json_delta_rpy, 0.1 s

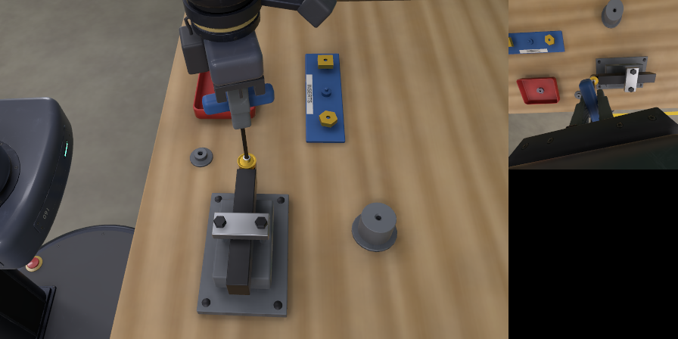R 477 -11 175, 1 0 -100, 19 -98 0, 17. Base. Camera 516 -365 559, -5 57 -82, 100 0 -6

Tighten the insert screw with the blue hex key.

{"arm": {"grip": 0.00}}
